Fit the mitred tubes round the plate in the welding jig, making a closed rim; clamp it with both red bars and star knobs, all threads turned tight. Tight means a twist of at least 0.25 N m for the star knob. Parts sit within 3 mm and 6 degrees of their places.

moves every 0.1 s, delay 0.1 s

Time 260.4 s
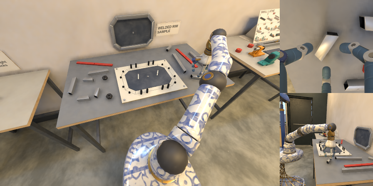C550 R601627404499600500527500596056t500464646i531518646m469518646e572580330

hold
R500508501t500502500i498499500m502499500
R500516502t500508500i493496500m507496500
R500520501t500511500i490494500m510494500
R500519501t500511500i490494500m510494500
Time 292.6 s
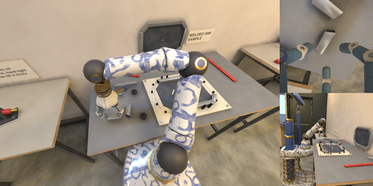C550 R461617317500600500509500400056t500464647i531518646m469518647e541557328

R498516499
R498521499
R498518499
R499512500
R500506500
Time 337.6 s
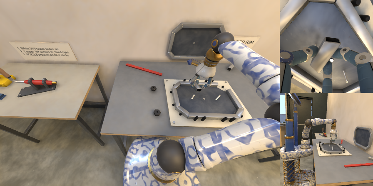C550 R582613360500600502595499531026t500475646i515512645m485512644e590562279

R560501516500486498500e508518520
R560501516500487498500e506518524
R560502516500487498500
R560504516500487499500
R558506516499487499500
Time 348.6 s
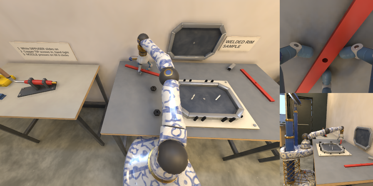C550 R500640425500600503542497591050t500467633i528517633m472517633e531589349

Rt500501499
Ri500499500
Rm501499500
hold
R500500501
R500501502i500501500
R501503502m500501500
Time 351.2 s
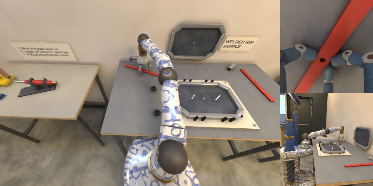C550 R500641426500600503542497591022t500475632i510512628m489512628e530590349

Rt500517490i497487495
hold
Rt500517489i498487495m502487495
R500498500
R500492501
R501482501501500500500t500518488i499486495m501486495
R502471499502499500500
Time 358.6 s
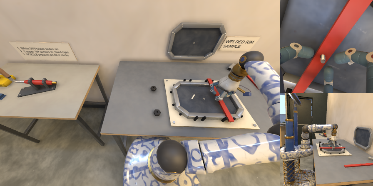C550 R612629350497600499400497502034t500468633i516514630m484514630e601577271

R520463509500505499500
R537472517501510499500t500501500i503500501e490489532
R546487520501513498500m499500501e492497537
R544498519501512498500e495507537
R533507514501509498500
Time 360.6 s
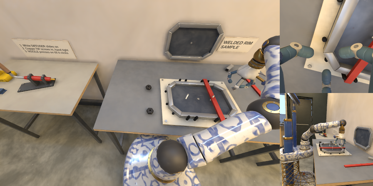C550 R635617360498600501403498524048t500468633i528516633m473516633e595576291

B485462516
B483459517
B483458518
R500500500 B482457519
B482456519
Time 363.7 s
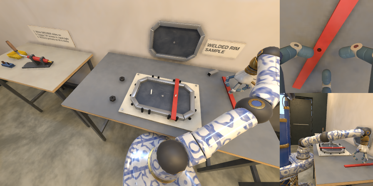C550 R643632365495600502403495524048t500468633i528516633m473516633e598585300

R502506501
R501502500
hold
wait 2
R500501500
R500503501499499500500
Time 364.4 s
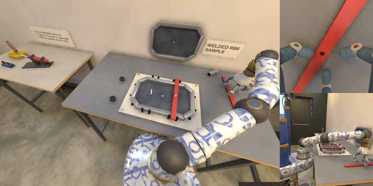C550 R644635366496600503403495524048t500468633i528516633m473516633e598588301

R500505501
R499505501499500501500
R500505500
R500505500
R500505500
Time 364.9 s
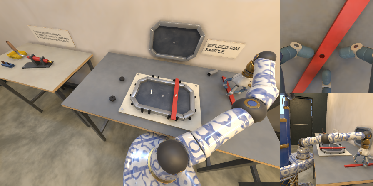C550 R644638366495600501403495523048t500468633i528516633m473516633e598589302

R500505500
R500505500
R500505500
R500505500
R499505500
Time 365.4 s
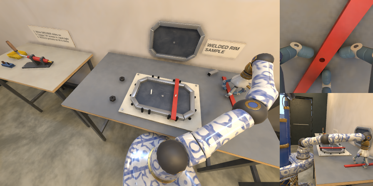C550 R644640366495600501403495523048t500468633i528516633m473516633e599590301

R499499500
hold
hold
R500500500
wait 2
R500501500t500505500i495497500m505497500
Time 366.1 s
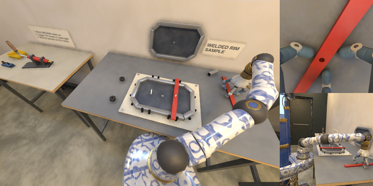C550 R644640366495600501403495523048t500468633i528516633m473516633e599590301

R500502500t500511500i490494500m510494500
Rt500511500i489494500m511494500
Ri490494500m510494500
Rt500503498i497498497m503497497
Rt500508494i492493491m508493491
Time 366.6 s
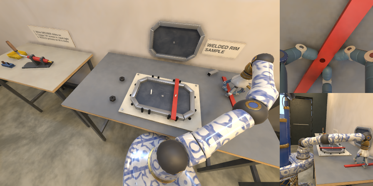C550 R644640366495600501403495523030t500475633i519512634m482512634e599590301

Rt500514491i487490486m514490486
Ri488490489m513490488
Rt500518491i489488492m511488491
Rt500517492i494488495m505488495
Rt500517491m504487496
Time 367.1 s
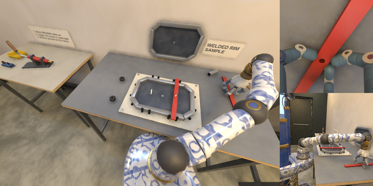C550 R644640366495600501403495523021t500475632i510511628m490511628e599590301

hold
Ri496487494m503487494
R500501500
R500496500t500518489i497487495m502486495
R500490500
R499478500501500499500t500518488i498486495m501486495
R496468499
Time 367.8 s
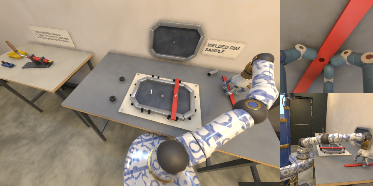C550 R643639366495600501403495523021t500475633i510511630m490511630e598590301

R488458499501500498500
R478454500502500498500t500519487i500486495m500486494
R465458498502501498500
R454468497
R446478498t500519486i501485495m499485495
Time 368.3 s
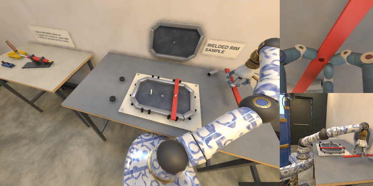C550 R635620366498600504403497524020t500474634i510511630m490510630e596578296

R442486498
R441492498i502485495m498485495
R441496498500501501500
R440497498
R440498498499501502500
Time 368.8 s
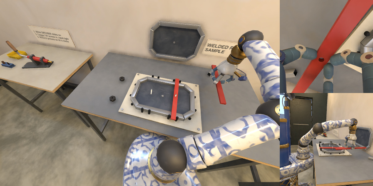C550 R605613365499600504403498524020t500474633i510510630m490510630e593567284

R440498498
R440498499e492490500
R440498498
R440498498500500502500
R439498498500501502500
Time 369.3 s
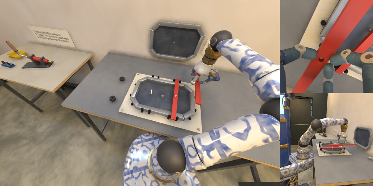C550 R574613364498600503403497526020t500474633i510510630m490510630e588560282

R440498498t500520485i503486496m498486496
R440498499
R440498499499500502500e483490517
R440499498e482491519
R441501498500501501500e480490519
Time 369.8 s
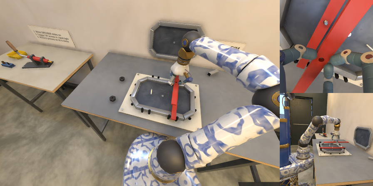C550 R546613363497600503404497527020t500474633i510510630m490510630e580553288

R442503498500501501500
R447506499
R459511499
R471514499
R484512500
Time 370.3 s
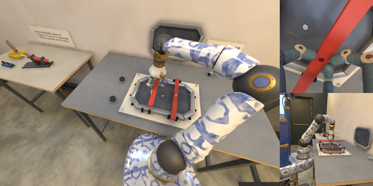C550 R515617361496600501404496527020t500474633i510510630m490510630e569548297

R494509500500500501500
hold
R500500500
R500498500
hold
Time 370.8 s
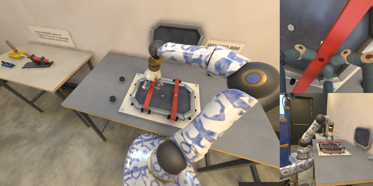C550 R511622361495600501404495528020t500474633i510510630m490510630e567549300

hold
R500499499501500501500
R500501498
R501503497501500501500
R500504498
R500504499
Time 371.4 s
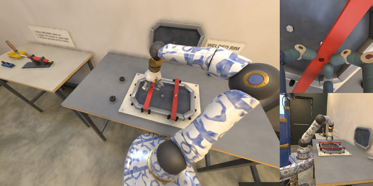C550 R511623361494600502404494528020t500474633i510510630m490510630e568549299

R500504500
R500503500
R500503499
R500504499
R500504500
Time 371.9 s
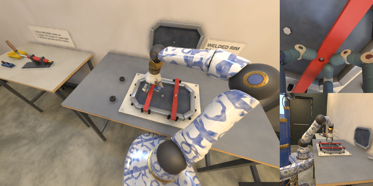C550 R511626361494600503404493527020t500474633i510510630m490510630e569549299

R500503500
R500503500
R500504500
R500504500
R500502499
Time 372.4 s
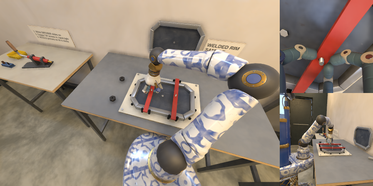C550 R511629361493600503404493527020t500474633i510510630m490510630e569550300

hold
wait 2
R501501500t500511494i500494499m500494499
Rt500501500i499500500m501500500
R500500500t500499501i501500500m499500500
Rt500498503i502501500m498501500
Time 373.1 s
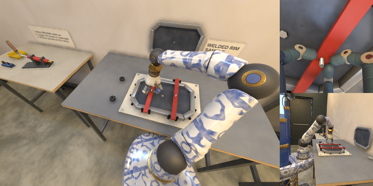C550 R511630361494600503404493527021t500474633i510510630m490510630e569550301

Ri503501500m497501500
R500499500t500498504i503502500m496501500
R500494500t500492508i512505501m488505501
R499487500500499501500t500490508i515506504m484506504
R493476499501494500500t500492504i514504504m486505504
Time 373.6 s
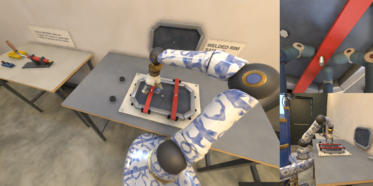C550 R511629361493600503404493527036t500467641i517514630m483513631e569550300

R485470498501488499500t500496500i509502504e496498503
R471474495501479498500t500500497m496501502e491501514
R459484494501470498500t500501496m498500501
R452492492501465498500t500504494
R452495492500464498500t500504494m499500500
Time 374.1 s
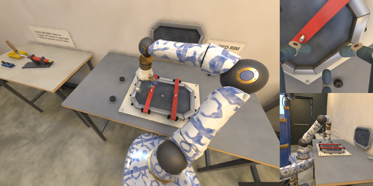C550 R500617359495600503400495498054t500462641i529517635m472517635e565550305

R452497492500464498500
R452500492501464498500
R452503492501464499500
R452505492500464499500e468515532
R453510492500465499500e466518531
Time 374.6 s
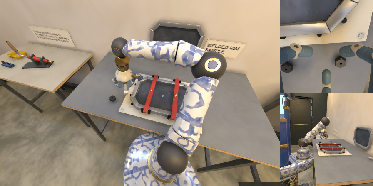C550 R472617354498600501427499431052t500466635i529517635m471517635e550553321

R455516492500466499500
R463524494500472499500
R473530496500479500500
R486527497500489501500
R495518499501496501500
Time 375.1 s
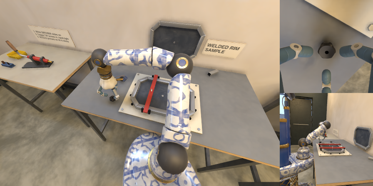C550 R453627351500600499468499405052t500466635i529517635m471517635e533563335

R500509500
R500503500
hold
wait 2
R500506499
R500512499
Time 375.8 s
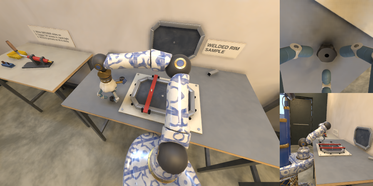C550 R452632351499600500471500404052t500466635i529517635m471517635e533565336

R500515500
R500514500500501500500
R500509499
hold
hold
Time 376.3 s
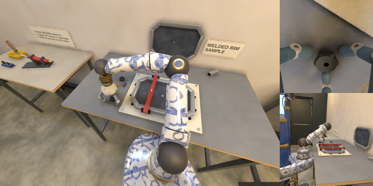C550 R452638350500600500471500404052t500466635i529517635m471517635e532567337

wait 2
Rt500501499i498499498m502498498
Rt500507498i493496498m507496498
Rt500511498i490494498m510494498
Rt500510499m509495499
Rt500503500i498499499m505497499
Rt500495500i497498497m502499498
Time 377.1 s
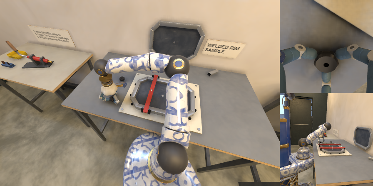C550 R452638350499600500470500404036t500474634i523513634m477513633e532567337

Rt500497499i494496496m505497496
Rt500499499
Rt500503498i493497498m506497498
Rt500506497
R500498500i494497499
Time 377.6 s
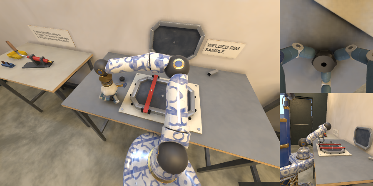C550 R452638350499600500470500404036t500470634i521511632m479511632e532567337

R500494500t500505497m506497498
R500487500i494496497
R501474500m506496498
R504463501499498500500i494495496m506495497
R515457502500494500500
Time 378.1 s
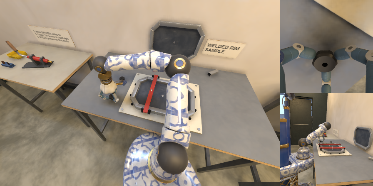C550 R452632350499600500470500404035t500471632i521512633m479512633e533564336

R528457504500490500500t500505498i493495496m507495496e523492490
R541465506500485500500t500506498
R549476508499482499500i493495496m507495496
R554487508499480499500
R555494508500480499500e545514492
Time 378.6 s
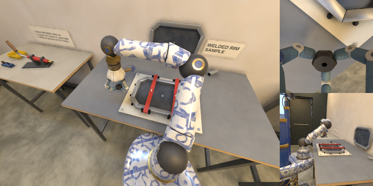C550 R468613353499600500491500400035t500471632i521511633m479511633e546561330

R557498508500479499500e545519492
R557501508500479499500e542514485
R557505509500479499500e540510479
R554508508500480499500e536507477
R546512507499483499500e530506478
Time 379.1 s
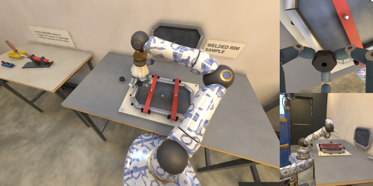C550 R498612357499600501529501404035t500471633i521511633m479511633e570568323

R537516505499487499500
R521516503500492499500i494494496m506494496
R509514501
R501508500
hold
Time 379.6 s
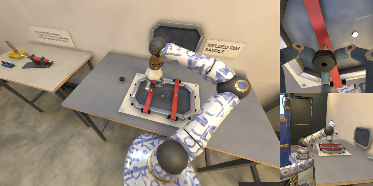C550 R513620360499600500547500412035t500471633i521510633m479510633e581573316

hold
hold
R500501500
R501503500
R501504500
R501505500
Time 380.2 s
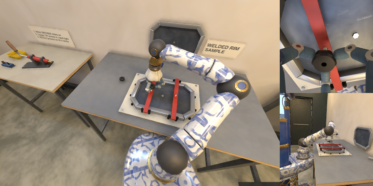C550 R514621360500600500547500412035t500471633i521510633m479510633e581574316

R500506500
R500506500
R500505500
R500505500
R500505500
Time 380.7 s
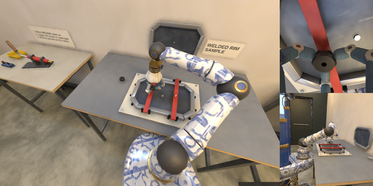C550 R514624360500600500547500412035t500471633i521510633m479510633e582575317

R500505500
R500504500
R500502500
R500499500
hold
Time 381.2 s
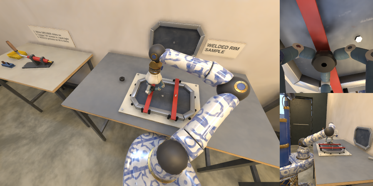C550 R514626360499600500547500412035t500471633i521510632m479510632e582575317

R500500500
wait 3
R500500500500509500500t500508496i493493496m507493496
R499500500500521500500
R499500500500537500500m508493495
R499500500500549500500i492493495e492478488
